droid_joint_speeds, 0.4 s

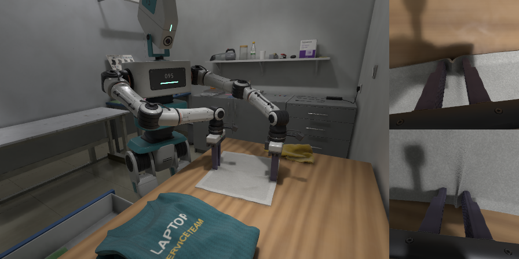R joints 69 -2 -92 81 -111 85 58, 388 85 817, 0 1 -100, 44 -90 0, 27. L joints 78 14 -97 37 90 -75 -130, 623 200 817, 1 1 -100, 44 -90 0, 29. Torso joints 394. Base. Camera 1050 -559 1299, -75 59 -31, 62 78 -3

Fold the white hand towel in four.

[0.00, 0.01, 0.00, 0.01, 0.00, -0.01, 0.00, 0.82, 0.00, -0.01, 0.00, -0.02, 0.00, 0.00, -0.01, 0.82, 0.000, 0.000, 0.000, 0.000]
